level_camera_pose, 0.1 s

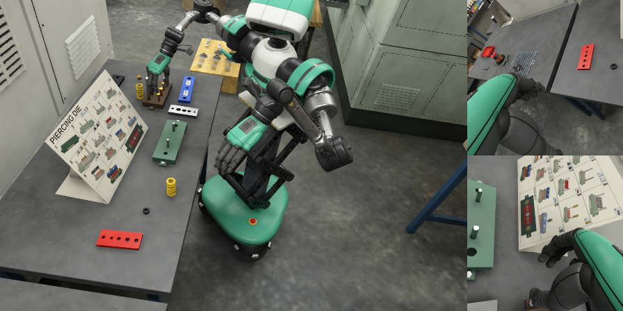R -223 831 1209, 0 100 -1, -60 -1 -80, 37, tips 15 21 125, 23 73 125, 6 73 125, -10 40 66, -22 39 60. L 76 660 655, 0 100 0, 79 0 62, 96, tips 15 12 123, 21 -106 124, 4 -106 125, -13 -107 122, -28 -104 102. Base. Camera 1849, 8 70 71, 99 -11 0
R444708552500600499440499420037t500500500i500500500m500500500r500500500l500500500 L519665414500600500579500562096t500500500i500500500m500500500r500500500l500500500 B500500500

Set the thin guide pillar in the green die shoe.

R437704561499600498432498427038i500500499m500501501r500501500l501500499
